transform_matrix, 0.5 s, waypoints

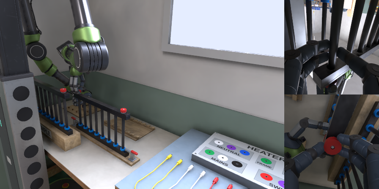R 190 -56 249, -1 0 -100, -92 -38 1, 16, tips 0 -17 144, 12 17 146, -12 15 146. L 192 -51 175, -76 -65 0, 65 -76 0, 8, tips 0 15 145, 12 -10 146, -12 -10 147. Base. Camera -420 -995 619, 73 59 -34, 64 -77 3
right matrix: 0.384 -0.923 -0.010 0.190 -0.923 -0.384 -0.005 -0.056 0.000 0.012 -1.000 0.249; gripper: 0.016; thumb: 0.000 -0.017 0.144; index: 0.012 0.017 0.146; middle: -0.012 0.015 0.146
left matrix: 0.000 0.653 -0.758 0.192 -0.002 -0.758 -0.653 -0.051 -1.000 0.001 0.002 0.175; gripper: 0.008; thumb: 0.000 0.015 0.145; index: 0.012 -0.010 0.146; middle: -0.012 -0.010 0.147
base: 0.000 0.000 0.000

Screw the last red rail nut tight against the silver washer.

right matrix: -0.564 -0.826 -0.003 0.190 -0.826 0.564 -0.004 -0.055 0.005 0.000 -1.000 0.250; gripper: 0.001; thumb: 0.000 0.006 0.133; index: 0.012 0.000 0.139; middle: -0.012 -0.002 0.139
left matrix: 0.000 0.654 -0.757 0.193 -0.002 -0.757 -0.654 -0.050 -1.000 0.002 0.001 0.175; gripper: 0.000; thumb: 0.000 -0.006 0.135; index: 0.012 0.010 0.136; middle: -0.012 0.014 0.134
